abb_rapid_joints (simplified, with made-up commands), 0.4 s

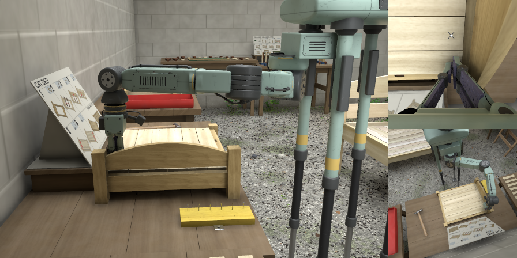R joints -59 98 92 78 -97 -90 -19, 793 206 107, 1 3 -100, 1 100 3, 1. Torso joints 598. Base. Camera 645 1261 489, -7 -96 -26, -100 8 -1
MoveAbsJ [-58.8,98.2,91.8,78.3,-96.7,-89.8,-19.0], v10, fine, tool0;
g_MoveTo 1.5;
Set_torso [597.9];
Set_base [0.0,0.0,0.0];

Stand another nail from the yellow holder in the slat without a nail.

MoveAbsJ [-59.1,96.8,93.0,78.3,-95.6,-88.7,-18.8], v30, fine, tool0;
g_MoveTo 0.0;
Set_torso [597.0];
